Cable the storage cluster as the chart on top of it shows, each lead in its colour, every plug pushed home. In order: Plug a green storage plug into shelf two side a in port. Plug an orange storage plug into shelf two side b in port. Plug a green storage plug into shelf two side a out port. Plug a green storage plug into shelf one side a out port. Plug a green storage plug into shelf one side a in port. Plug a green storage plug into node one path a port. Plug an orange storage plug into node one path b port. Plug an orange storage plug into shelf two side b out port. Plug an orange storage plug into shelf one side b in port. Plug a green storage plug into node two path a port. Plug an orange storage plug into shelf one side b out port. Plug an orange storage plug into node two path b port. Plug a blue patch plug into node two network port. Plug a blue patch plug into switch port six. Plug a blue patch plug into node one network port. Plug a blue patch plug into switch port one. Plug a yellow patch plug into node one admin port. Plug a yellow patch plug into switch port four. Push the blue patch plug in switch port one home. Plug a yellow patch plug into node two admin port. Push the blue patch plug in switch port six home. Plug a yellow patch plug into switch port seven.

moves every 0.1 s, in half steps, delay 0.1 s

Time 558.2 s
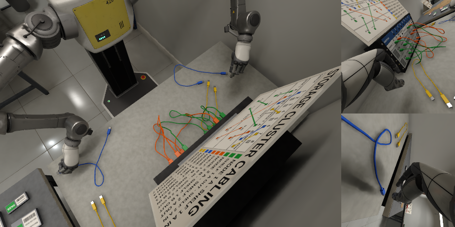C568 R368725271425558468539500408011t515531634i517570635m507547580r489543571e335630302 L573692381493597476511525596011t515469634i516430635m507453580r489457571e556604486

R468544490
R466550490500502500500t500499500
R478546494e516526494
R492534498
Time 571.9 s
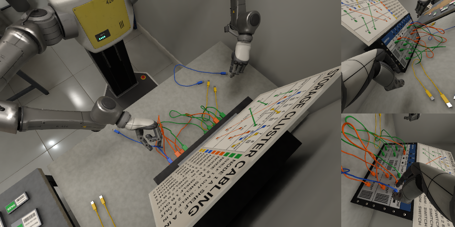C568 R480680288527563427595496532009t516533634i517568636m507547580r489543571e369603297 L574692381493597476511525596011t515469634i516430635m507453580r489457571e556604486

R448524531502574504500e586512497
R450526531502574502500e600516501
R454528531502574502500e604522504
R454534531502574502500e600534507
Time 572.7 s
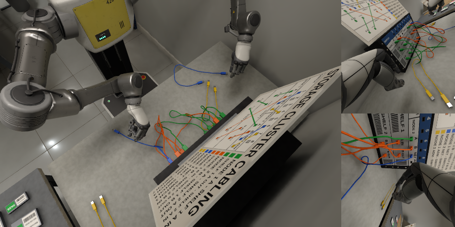C568 R455693301449567446572498431009t516533634i517568636m507547580r489543571e403609299 L574692381493597476511525596011t515469634i516430635m507453580r489457571e556604486

R452546525502572500500e576488533
R450550525502574498500e568488533
R448556525502574496500e550504523
R448560523502574496500e520534502
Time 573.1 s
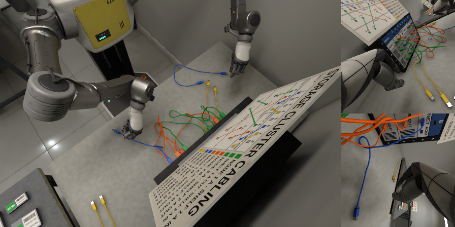C568 R442705308429568484520498402009t516533634i517568636m507547580r489543571e420607306 L574692381493597476511525596011t515469634i516430635m507453580r489457571e556604486

R446564523504574496500e500556488
R448562521502568496500e486554482
R454556519500560496500e484550484
R466540514500544496500
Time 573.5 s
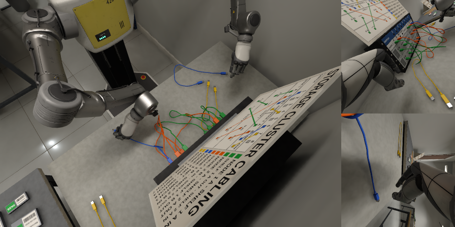C568 R433717313431570517475499403009t516533634i517568636m507547580r489543571e419616303 L573692381493597476511525596011t515469634i516430635m507453580r489457571e556603486

R476526510500528498500
R486512506500514498500
hold
hold
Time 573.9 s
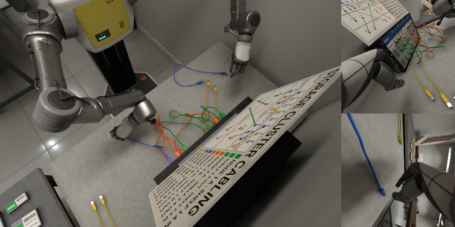C568 R429722315436571530458499409009t516533634i517568636m507547580r489543571e415621301 L574692381493597476511525596011t515469634i516430635m507453580r489457571e556603486

hold
R492516504502502500500t499497500i499504500
R486536510t499496500
R482552514500504500500i500503500
R480556516500504500500
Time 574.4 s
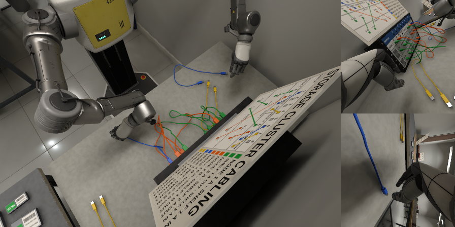C568 R427727317436571531456500410013t515530634i516571636m507547580r489543571e416626301 L574692381493597476511525596011t515469634i516430635m507453580r489457571e556603486

R486548512
R492536504
R496518502
hold
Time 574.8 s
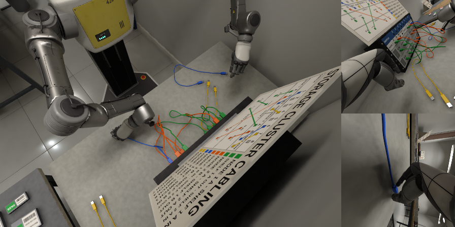C568 R425736319437570532455500411014t515529634i517572636m507547580r489543571e416632301 L574692381493597476511525596011t515469634i516430635m507453580r489457571e556603486

R498504500i500501500
hold
Rt500503500i500498500
Rt501506500i501496500
hold
